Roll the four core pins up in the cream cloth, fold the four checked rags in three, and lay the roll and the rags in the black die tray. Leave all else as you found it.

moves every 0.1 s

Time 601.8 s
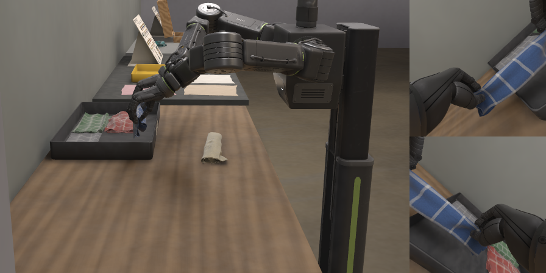C516 R446603715474597499404474495001t516536602i518550606m504549605r489544602l477545592e502537784 L448603669474597498597526502000t515465603i517451606m504452605r489456602l477456591e510544602

B520456500
B518460500
B516465500
B514470500
B511476500
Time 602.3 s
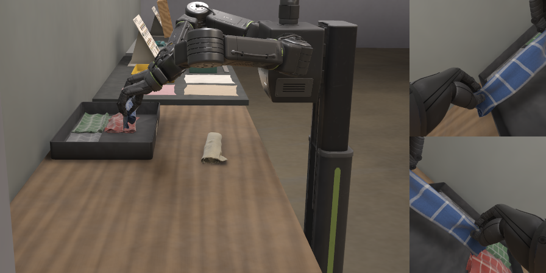C516 R436603735474597499404474495001t516536602i518550606m504549605r489544602l477545592e492537804 L438603689474597498597526502000t515465603i517451606m504452605r489456602l477456591e499544622

B508481500
B506487500
B504493500
hold
hold
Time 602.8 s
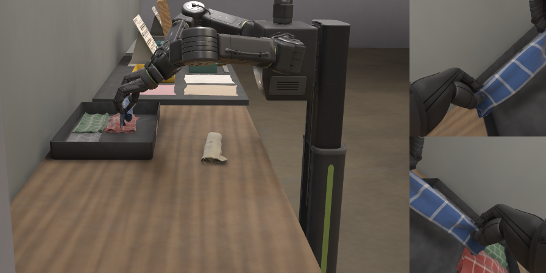C516 R433603741474597499404474495001t516536602i518550606m504549605r489544602l477545592e489537810 L435603695474597498597526502000t515465603i517451606m504452605r489456602l477456591e496544628

hold
hold
hold
R496501501 L496501501
R491503501 L491503501
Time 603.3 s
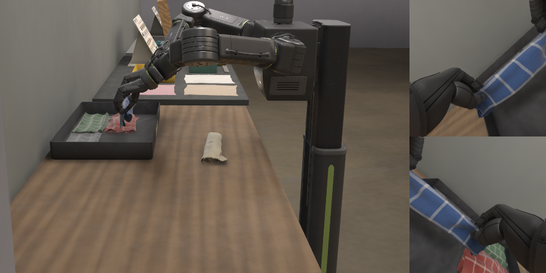C516 R433603741474597499404474495001t516536602i518550606m504549605r489544602l477545592e488537810 L435603695474597499597526502000t515465603i517451606m504452605r489456602l477456591e496544628

R487505501 L486505500
R484506501 L484506500
R483508501 L482508501
R482510501 L482510501
R482512501 L481512501
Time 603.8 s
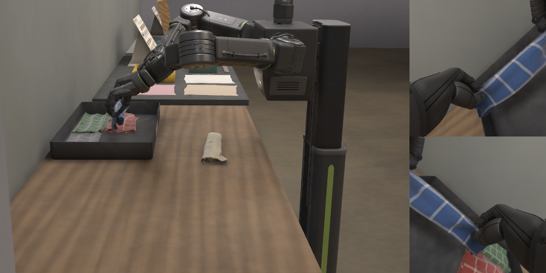C516 R427606741474597499403474495001t516536602i518550606m504549605r489544602l477545592e487540808 L429606695475597499597525502000t515465603i517451606m504452605r489456602l477456591e494547631

R481513501e494508490 L482514500
R482515500 L482515500
R483516500 L483516500e493510511
R484518500 L484518500e493509512
R486520500 L485519500
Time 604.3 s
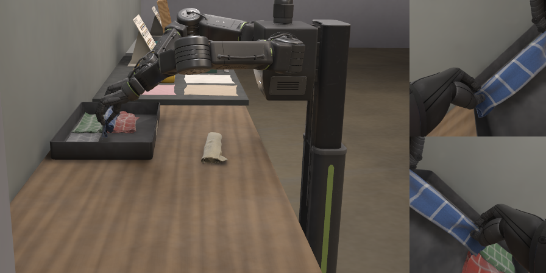C516 R418613741474597499403474495001t516536602i518550606m504549605r489544602l477545592e485544804 L420613695474597499597526502000t515465603i517451606m504452605r489456602l477456591e491551635

R490521500 L490521500
R496521500500500501500 L496521500500500501500
R505519500500500502500 L506520500500501502500
R515518500 L515518500
R520515501 L520515500
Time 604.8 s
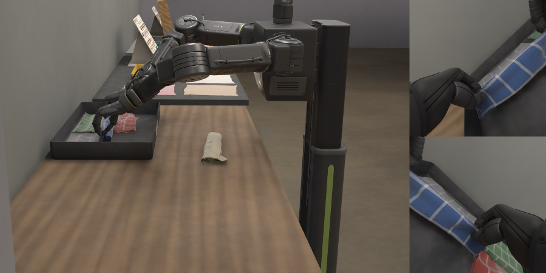C516 R417622741473596499404473495001t516536602i518550606m504549605r489544602l477545592e483551803 L419622695473596499596527501000t515465603i517451606m504452605r489456602l477456591e491556636

R521513501e501505503 L521512501
R519511501e501503502 L519511501e502504497
R518509501500500499500e501504502 L518510501500500499500e501504499
R517508501e501504503 L516508500
R515506501 L515506500
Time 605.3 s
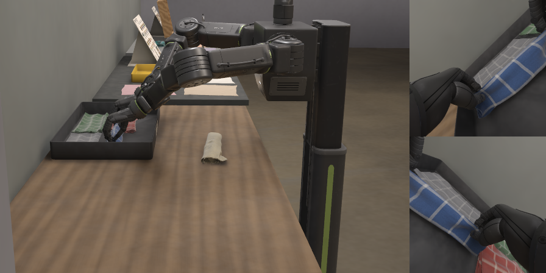C516 R424627742473596499404473495001t516536602i518550606m504549605r489544602l477545592e484553805 L426627695473596499596527501000t515465603i517451606m504452605r489456602l477456591e492559634

R510504500500500499500 L510503500500500499500
hold
hold
R501499500
hold
hold
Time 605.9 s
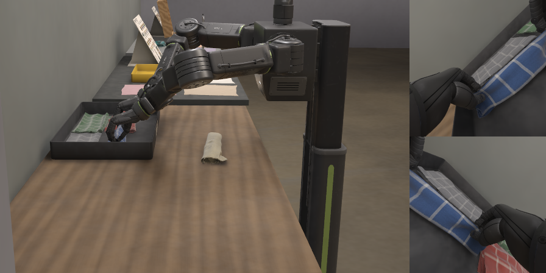C516 R427628742474597499404474495001t516536602i518550606m504549605r489544602l477545592e484553805 L428628695474597499597526501000t515465603i517451606m504452605r489456602l477456591e492559634

hold
R505501500500500499500 L505501500500499499500
R509503500500500498500 L509503500501499498500
R512505501500500497500 L513505501501499497500
R513506501500500496500 L513506500501500496500
R512506500500500495500 L512506500500500495500
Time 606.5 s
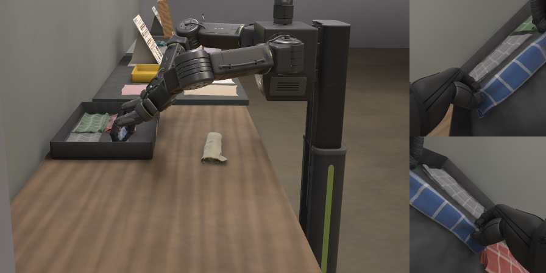C516 R430630742478598499403478495001t516536602i518550606m504549605r489544602l477545592e484554806 L432630696478598500598522502000t515465603i517451606m504452605r489456602l477456591e492560633

R510506500501500494500 L509506500500500494500
R507506500501500493500 L507506500500500493500
R505505500501500493500 L505506501500500493500
R502505500500500493500 L503505500500500493500
R501505500500500493500 L501505500501500493500e497496505
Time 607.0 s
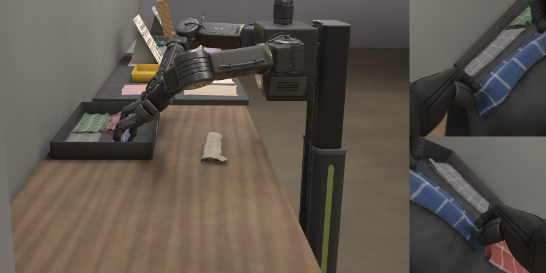C516 R433633742488599500401488495001t516536603i518550605m504549605r489544602l477545592e484554805 L435633696488599500599512502001t515465603i517451606m504452605r489456602l477456591e492560633

R500505500500500494500 L500504500501500494500
R499504500500500494500 L499504500500500494500
R498504500500500495500 L498503500500500495500
R497503500500500495500 L497503500500500495500r501501500
R498502500
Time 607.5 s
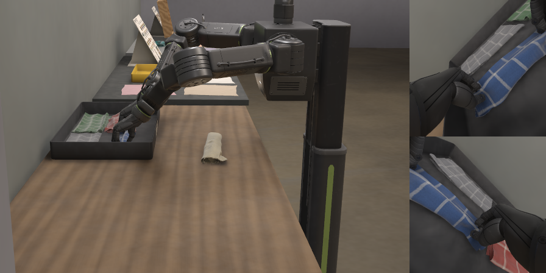C516 R432634742496600500400496495001t516536602i518550605m504549605r489543602l477545592e484553804 L434634696496600500600504502001t515465603i517451606m504452605r489456602l477456591e491558635

hold
hold
hold
L501500500
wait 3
R500501500501500498500t499514495i499488496 L500502499500500498500t500484493r500501500
R500501500501500495500t498507497i499492497m500497498r500503500l500503500 L499503499499501495500t499492496i500508497m500502498r500498500l500497501
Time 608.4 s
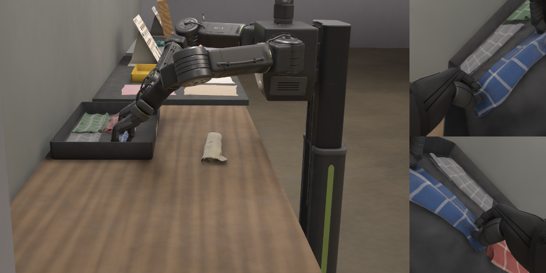C516 R432634742497600500400497495001t516536603i518550606m504549605r489543602l477545592e483553803 L434634696497600500600503502001t515465603i517451606m504452605r490457602l477456591e491558635

R499501500501500493500t497497501i499498499m499500500r500506500l500505500 L499503499499501493500t498502500i500501499m499498499r500494500l500493501
R499501501500500493500t497492502i500501500m499502500r500508500l500506500 L499502499500500493500t498507501i500499500m499497500r500493500l500494500
R499501501500500493500t497488502i500504500m500505500r500508500l500507500 L499502500500500493500t497510501i500495500m500494500r500491499l500493500
R499500500500500493500i500503500m500504500r500504500 L499500500500500493500i500496500m500496501r500495500
R499500500501500492500t499490500i500507500m500508500r500506500l500507500 L499499500500500493500t498511501i500493500m500494501r500494500l500493500
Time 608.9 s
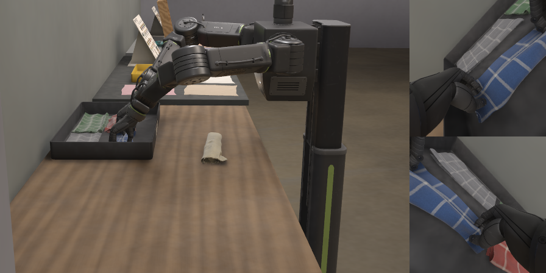C516 R431635742507600500400507495014t512526605i518552605m503552605r489552602l477553592e483552802 L433635696507600500600493502014t513474604i518448605m503447605r490447602l477447592e490557637

R499499500501500493500t500498500i500504500m500505501r500503500l500503500 L499499500501500493500t499506501i500496500m500496501r500498500l500496500
R499499500500500495500t500496500i500508500m500510501r500507500l500507500 L499499500501500495500t500505500i500494500m500492500r500494500l500493500
Ri500507500m500509501r501506500 Lm500492500
Ri500506500m500509501 Lt501501500
Rt500498500i500505500m500507501r500502500l500502500 Li500497500m500494500r500498500l500498500
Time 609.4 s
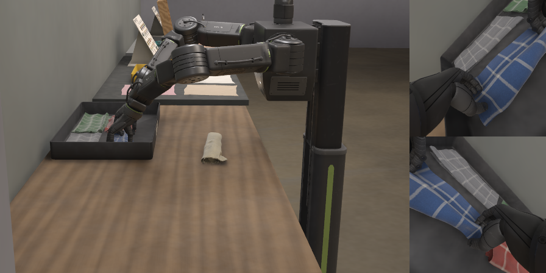C516 R431634742514599501401514495027t512520605i518560605m503560605r490559602l477560592e483551801 L433635696514599501599486502027t512481604i518441605m503440605r490441602l477439592e490557638

Rt501497500i500505500m500507501r500503500l500503500 Lt500502500i500496500m500494500r500497500l500497500
Lt500502500i500496500
Ri500502500r500501500 Lm500496501
Rt500496500i500502500m500507501r500503500l500503500 Lt500503500i500496500m500495501r500497500l500497500
Ri500501500 L500500500t500503500i500496500
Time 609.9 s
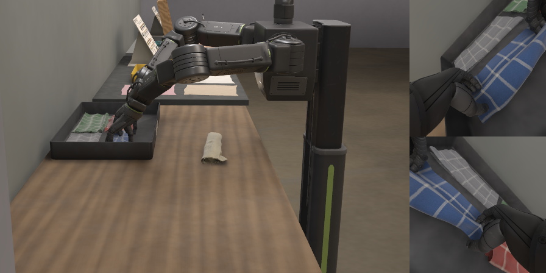C516 R431634742514599501401514495037t513516605i518566605m503565605r490564602l477565592e483551801 L433634696513599501599487502036t512484605i518436605m503435605r490437602l477435592e490557638

Rt500496500m500507501r500503500l500504500 Lt500504500i500495500m500495501r500497500l500497500
R500501500t500496500i500501501m500507501r500503500l500504500 Lt500504500i500495500m500494501r500496500l500496500
Rm500507501 L500500500i500495500r500497500
hold
Rt500497500i500502500m500507501r500503500l500502500 Lt500503500i500496500m501494501r500497500l500498500
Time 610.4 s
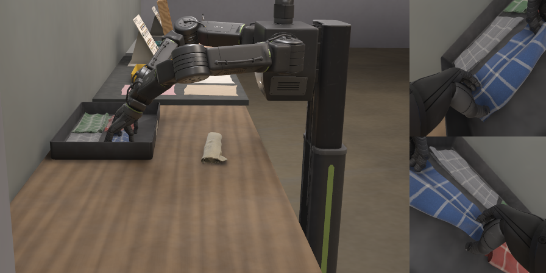C516 R431634742513599501401513495044t513512605i518567606m503569605r490567602l477569592e483551801 L433634696513599501599487502045t512488605i518430605m503431605r490433602l477431592e490557638

R500501500i500503499m500508501r500503500l500503500 Lm501494501l500498500
Ri500503499 L500500499
Ri500503499m500506501 Lt501502500i500501500
Rt500497500i500503500m500507501r500503500l500502500 Lt501504500i500499500m500493500r500497500l500497500
Rt500497500m500507501 L500501500i500500501
